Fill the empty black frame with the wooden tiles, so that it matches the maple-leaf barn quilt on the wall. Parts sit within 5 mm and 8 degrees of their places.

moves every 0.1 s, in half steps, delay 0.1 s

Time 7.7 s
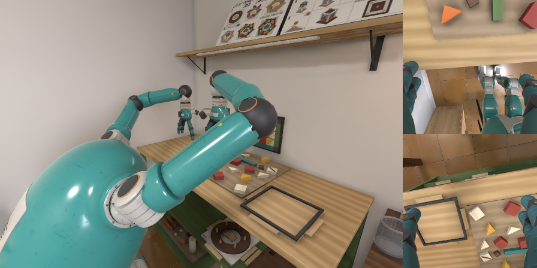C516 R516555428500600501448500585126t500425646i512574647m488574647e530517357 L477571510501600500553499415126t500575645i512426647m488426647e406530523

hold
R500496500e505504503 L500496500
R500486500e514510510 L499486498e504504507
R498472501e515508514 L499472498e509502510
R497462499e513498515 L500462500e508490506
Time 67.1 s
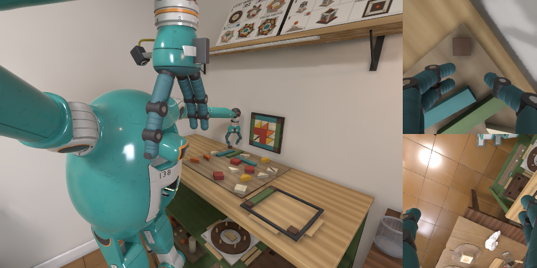C516 R491515325501600500540500592126t500425646i512574647m488574647e433485287 L558609591501598521600500496037t500528646i512473647m488473647e491546545

L496502516
hold
L500500500
hold
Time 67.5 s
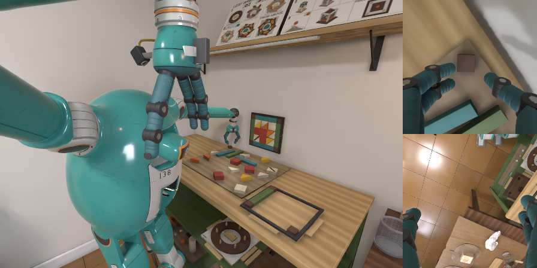C516 R491515325501600500540500592126t500425646i512574647m488574647e433485287 L557609596501598522600500498037t500528646i512473647m488473647e492546544

L500502500
L493504504503498501500
L488508510
L493518511
L498528507
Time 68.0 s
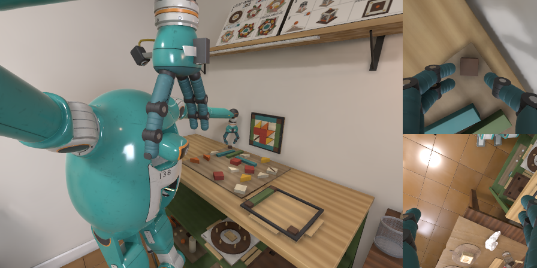C516 R491515325501600500540500592126t500425646i512574647m488574647e434485287 L555611597500597523600500499037t500528646i512473647m488473647e492546544

L500534506
L500534506t500498499i500502499m500501499
L502526506m500502500
L501516504t500499500
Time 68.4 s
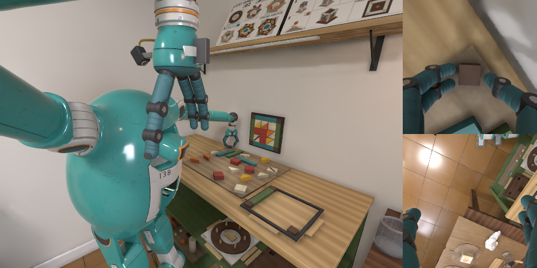C516 R491515325501600500540500592126t500425646i512574647m488574647e434485287 L555618599500597523600500500035t500526645i512475646m488474646e495550542

L501508502
hold
Lm500501500
Lt500496500i500503500m500504500
Lt500495500i500504500m500504500
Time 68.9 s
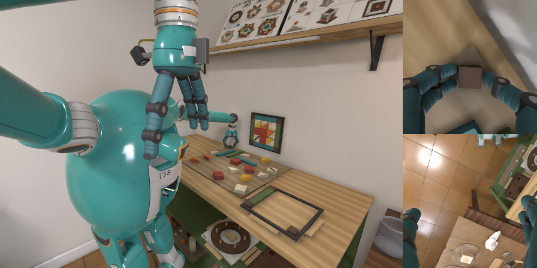C516 R491515325501600500540500592126t500425646i512574647m488574647e434485287 L555619599500597523600501500033t500526646i512475646m488475646e496550542

Lt500495500
Lt500495500i500504501m500504501
Lt500499499i500499500m500504500
Lt500498499i500501500m500501500
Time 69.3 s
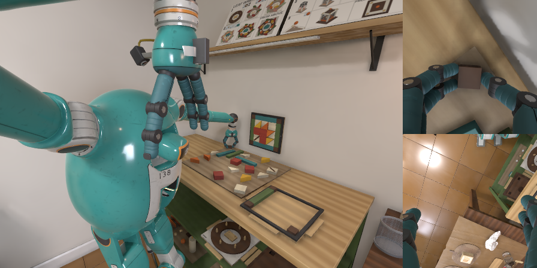C516 R491515325501600500540500592126t500425646i512574647m488574647e434485287 L555619599499597523600501500027t500522646i512478647m488478647e496550542

Lt500494498i500504499m500503499
Lt500490497i500507498m500505498
L500502500t500489497i500507498m500506499
L501492497i500507498m500507499
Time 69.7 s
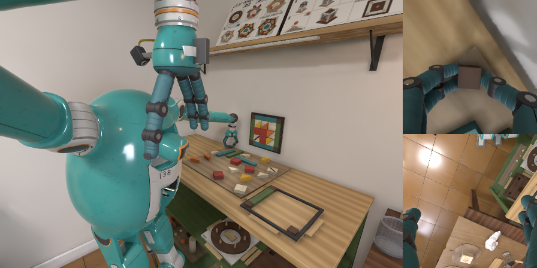C516 R491515325501600500540500592126t500425646i512574647m488574647e434485287 L555619599500597523600501500025t500521645i512478647m488478646e496550542

L501478496
L500462492t500494498i500505498m500505498
L499456490
L500460492
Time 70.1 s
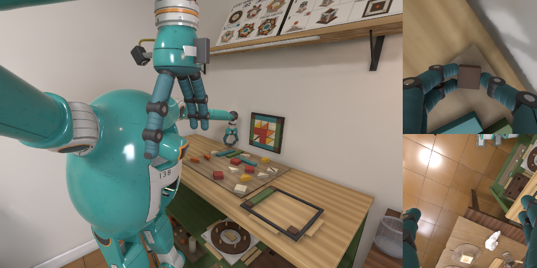C516 R491515325501600500540500592126t500425646i512574647m488574647e434485287 L555613598500597523600500499025t500520645i512478646m488478646e493548543

L498470494m500505499
L499482496e490496503
hold
hold
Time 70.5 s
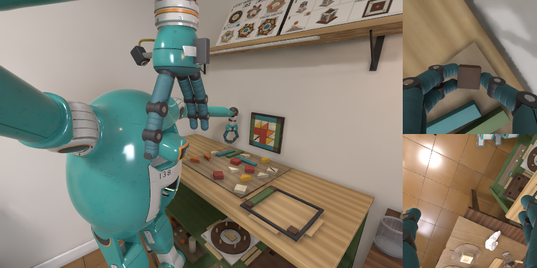C516 R491515325501600500540500592126t500425646i512574647m488574647e434485287 L555608596500597523600500499025t500520645i512478646m488478646e490544545

hold
L509498481500508500500
L516494455499518503500
L526490427497530503500
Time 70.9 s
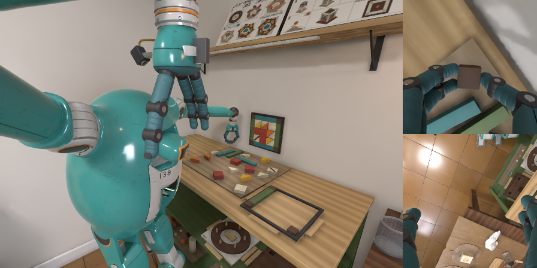C516 R491515325501600500540500592126t500425646i512574647m488574647e434485287 L556607593501597523600501495025t500520645i512478646m488478646e490544545

L533488404495538504500
L539490388495544504500
L541492381495548504500t500493498i500506499m500506499e506502498
L542494378495548504500t500492497m500507498e513506494
